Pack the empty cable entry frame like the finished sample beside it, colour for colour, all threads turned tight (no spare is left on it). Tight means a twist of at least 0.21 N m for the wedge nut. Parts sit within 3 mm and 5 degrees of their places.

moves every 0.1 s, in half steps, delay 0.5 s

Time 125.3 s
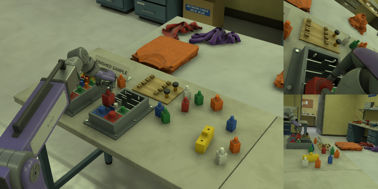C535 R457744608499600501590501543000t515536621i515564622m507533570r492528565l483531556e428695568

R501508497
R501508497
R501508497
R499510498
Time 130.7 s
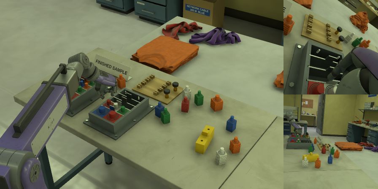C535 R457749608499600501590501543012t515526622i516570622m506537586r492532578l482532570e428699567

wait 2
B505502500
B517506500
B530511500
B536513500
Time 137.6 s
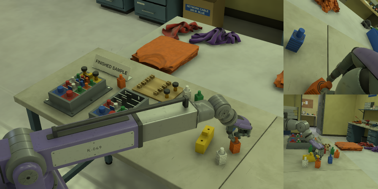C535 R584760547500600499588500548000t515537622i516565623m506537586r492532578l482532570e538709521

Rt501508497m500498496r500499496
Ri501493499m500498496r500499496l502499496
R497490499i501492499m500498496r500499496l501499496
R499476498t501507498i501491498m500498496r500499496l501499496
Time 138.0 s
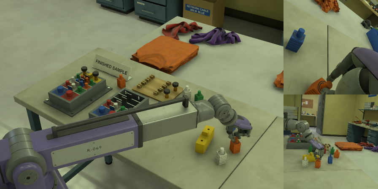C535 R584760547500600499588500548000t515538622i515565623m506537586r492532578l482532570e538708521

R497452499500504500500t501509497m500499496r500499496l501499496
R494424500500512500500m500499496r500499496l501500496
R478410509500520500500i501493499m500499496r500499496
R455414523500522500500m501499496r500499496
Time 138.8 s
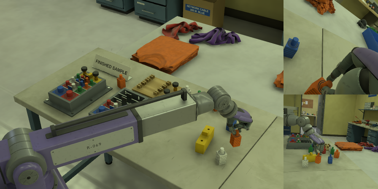C535 R584749547500600499590500543000t516540622i516564622m506534578r492529569l484530560e537701522

R402498550500524500500m500500497r500500497
R402500550500524500500
R403498549500522500500
R403498549501522502500
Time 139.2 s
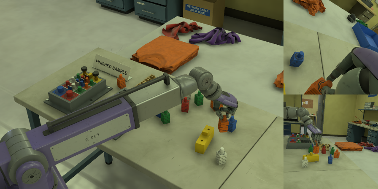C535 R570738555500600499596500527000t515540622i516564623m507533574r492528565l483531557e524690530

R403498549501524502500
R402498550501524502500
R402498550500524500500
R403498547500524500500
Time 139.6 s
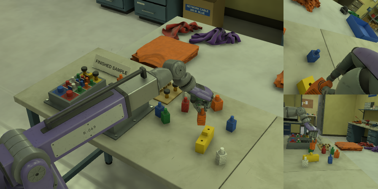C535 R550738566501600499599499510000t515540622i516564622m507533571r492529564l483531557e505690542

R403498549501524502500
R403498549499522503500
R403500549499522503500
R403500549501524502500
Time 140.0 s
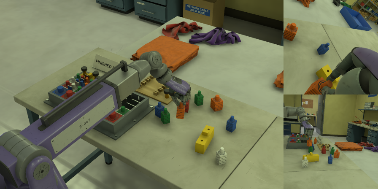C535 R530737576501600500600499494000t515540622i516564622m507533571r492528564l483531557e487690554

R403500549501524502500t502508497m500500499
R403498549499524503500
R405502548499522503500
R415510544501518502500
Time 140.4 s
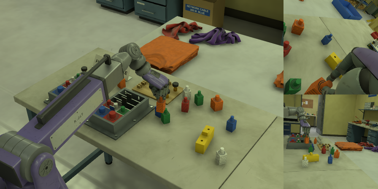C535 R510737587501600499597499477000t515540622i516564622m507533571r492528564l483531557e471690567

R436520533501512502500
R463528520
R487526505500502504500
R497514499
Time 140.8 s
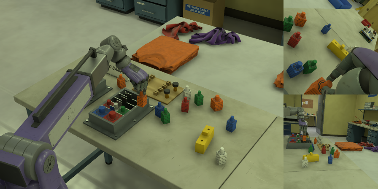C535 R490737597501600499592499461000t516540622i516564622m507533570r492528564l483531557e456690580

hold
hold
hold
R500500500498500496500
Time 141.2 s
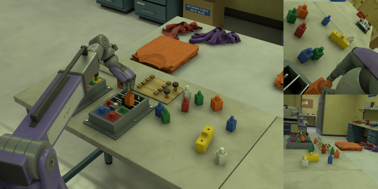C535 R479742604501600499589499454000t516540622i516564622m507533570r492528564l483531557e446693589

R500500500496498495500
R499500498
R499502498499500498500
R499506498
R499508498
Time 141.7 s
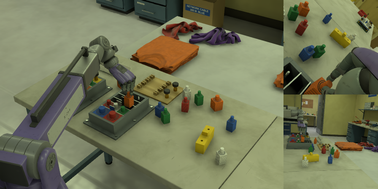C535 R479743604500600499589500454000t516540622i516564622m507533570r492528564l483531557e446695589

R501510497
R501510497t500507498
R501510497
R501508497
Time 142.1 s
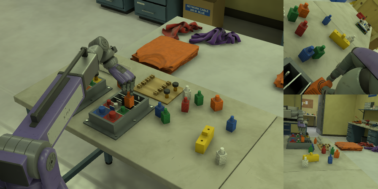C535 R479744604502600497589497454000t516540622i516564622m507533570r492528564l483531557e445696590

R501508497
R499508498t501509497
R499510498
R499510498
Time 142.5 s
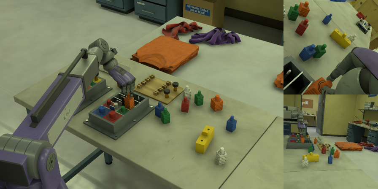C535 R479746604502600497589497454000t516540622i516564622m507533570r492528564l483531557e445698590

R501510497
R501510497
R501510497
R499508498499500498500
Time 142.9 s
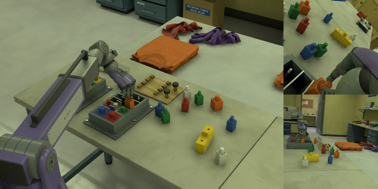C535 R479748604502600497589497454000t515539622i516563622m507533570r492528564l483531557e445700590

R499508498
R499510498
R501510497
R501510497
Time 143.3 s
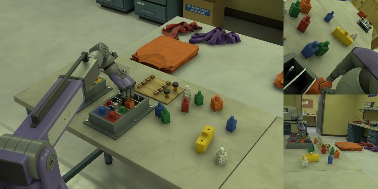C535 R479751604502600497589497454000t515539622i516563622m507533570r492528564l483531557e445702590

R501510497
R501510497499500498500
R501508497
R499508498
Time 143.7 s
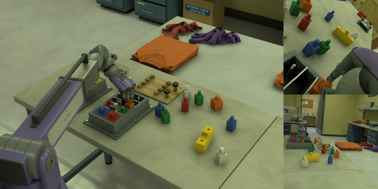C535 R479753604503600497589496454000t515539622i516563622m507533570r492528564l483531557e444704590

R499510498
R499510498
R501506497
R499498498
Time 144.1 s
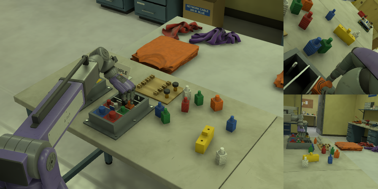C535 R479756604503600497589496454000t515539622i516563622m507533570r492528564l483531557e444706590

R499496498
hold
hold
hold
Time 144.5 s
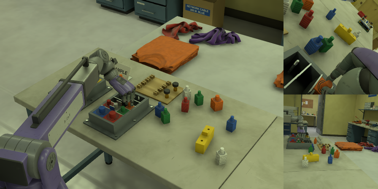C535 R479758604504600497589495454000t516540622i516564622m507533570r492528564l483531557e444708590

hold
Rt501505498i501495499r500500499
Rt500501500i500499500r500500499l501500500
Rt500499500i500501500r499500500l500500499
R501500497r499500500l500500501
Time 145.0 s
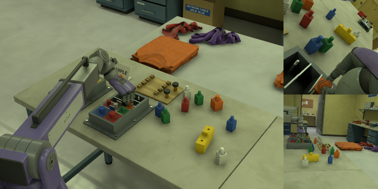C535 R479758604504600497589495454000t516539622i516564623m507533570r493528564l483531557e444708591

Rt500499500i500501500r499500500l500500501
Rt500499500i500501500r501500500
Rt500496500i499504501
Rt500492499i499505500m500500505r500500503l500500502
Rt500492500m500501505r499501506l500500508
Ri500501500m500502511l500500506
Ri500498500m500501506r499502509l500501509
Ri500497500m500501504l500501505
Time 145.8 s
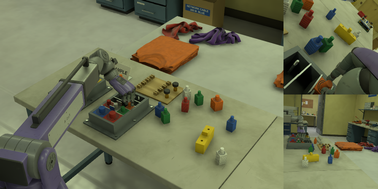C535 R479758604504600497589495454000t515538622i516566623m507533570r492528565l483531557e444708590

Ri500497500m499501506r499502506l500501504
Rm499502507l500501502
Rl500501502
Rl500501503
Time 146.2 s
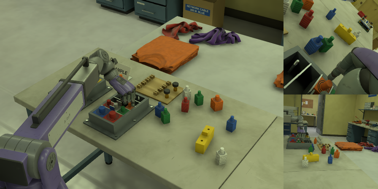C535 R479758604504600497589495454007t515530622i515570623m507533576r492529570l483531562e444708590

R501486497m500501501l500500502
R501470497
R519458494l500500501
R547454489501500502500
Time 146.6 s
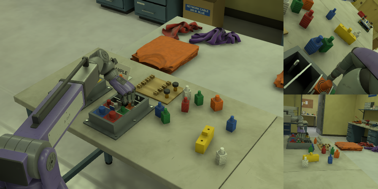C535 R479758604504600497589495454007t515529622i515567623m506535584r491531577l482532567e444708590

R577466481l500500501
R597482477
R607496475502498499500
R611498475
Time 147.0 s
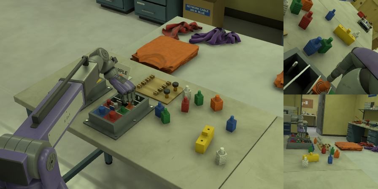C535 R479755604504600496589495454007t515529622i515566623m506536586r491532578l482532569e444706590

R610498473502500499500
R608498474500500500500
R610498473
R611498475502500499500
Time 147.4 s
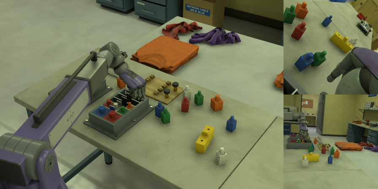C535 R493749601502600497589496454007t515529622i515566623m506536587r491532578l482532570e456700588

R611500475503500501500
R609500476
R608498474
R608498474502498499500
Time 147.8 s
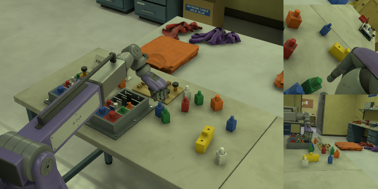C535 R515749596502600498589497455007t515529622i515566623m506536587r491532578l482532570e475700584

R608498474
R608498474
R608498474502500499500
R611498475
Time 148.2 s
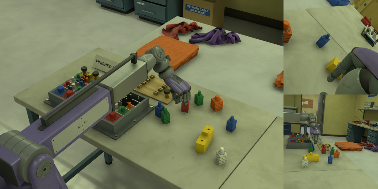C535 R538749591500600498589499455007t515529622i515566623m506536587r491532578l482532570e496700581

R605502476
R597506477502500499500
R570516481
R535526490
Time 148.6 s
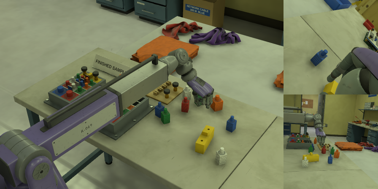C535 R560749586500600499590499456007t515529622i515566623m506536587r491532578l482532570e516699577

R509524496
hold
R499500498500500500500
hold
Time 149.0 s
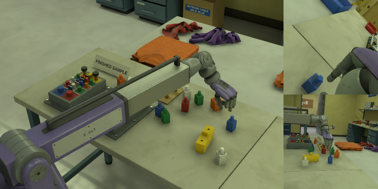C535 R582750581499600500590500456007t515529622i515566623m506536587r491532578l482532570e536700574

hold
R499508498
R499520498
R497526499
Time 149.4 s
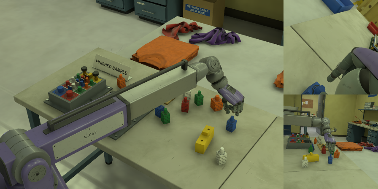C535 R586754580500600500590500456007t515529622i515566623m506536587r491532578l482532570e540704573

R497524499
R497514499
R499504498
hold
hold
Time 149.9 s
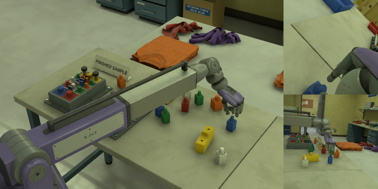C535 R586756580500600500590500456007t515529622i515566623m506536587r491532578l482532570e540705573

Rt500504500i501496500
Rt500506499i501495499
Ri501495499
Rt500505500
